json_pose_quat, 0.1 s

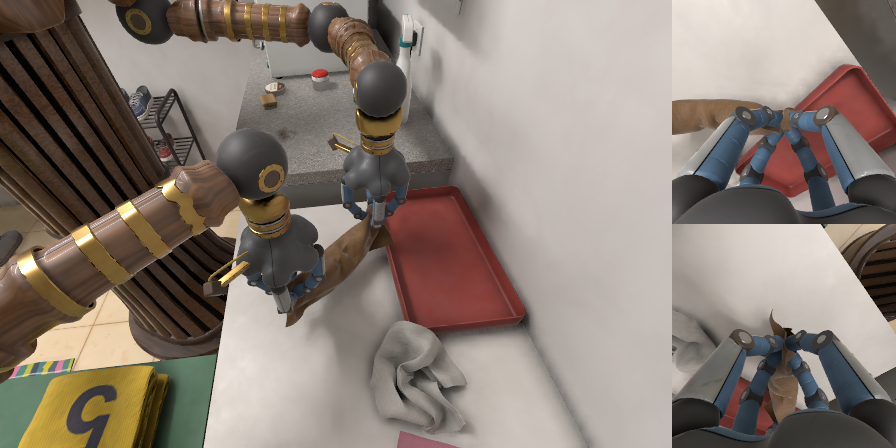R 634 -201 922, 0 0 -100, -39 92 0, 7, tips 0 -13 176, 13 0 175, 0 13 175, -10 -3 174. L 727 28 920, 0 0 -100, -38 92 0, 9, tips 0 15 177, 13 0 176, -1 -14 176, -12 1 175. Base. Camera 834 -444 1419, -26 62 -74, 94 33 -5
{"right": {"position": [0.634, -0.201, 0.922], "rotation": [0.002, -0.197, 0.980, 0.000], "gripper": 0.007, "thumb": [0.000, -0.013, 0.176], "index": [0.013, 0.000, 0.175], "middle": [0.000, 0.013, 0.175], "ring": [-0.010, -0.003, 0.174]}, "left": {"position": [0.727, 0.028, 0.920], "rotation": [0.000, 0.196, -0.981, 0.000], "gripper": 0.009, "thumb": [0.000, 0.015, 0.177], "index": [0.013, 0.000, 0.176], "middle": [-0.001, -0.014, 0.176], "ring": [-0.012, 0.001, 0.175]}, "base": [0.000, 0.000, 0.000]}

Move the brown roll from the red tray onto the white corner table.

{"right": {"position": [0.605, -0.212, 0.919], "rotation": [-0.002, -0.128, 0.992, 0.001], "gripper": 0.000, "thumb": [0.000, 0.000, 0.167], "index": [-0.008, 0.000, 0.161], "middle": [0.000, -0.008, 0.161], "ring": [0.008, 0.000, 0.162]}, "left": {"position": [0.729, 0.002, 0.918], "rotation": [0.000, 0.127, -0.992, 0.004], "gripper": 0.000, "thumb": [0.000, 0.005, 0.171], "index": [-0.002, 0.000, 0.167], "middle": [0.000, 0.002, 0.167], "ring": [0.002, -0.001, 0.167]}}
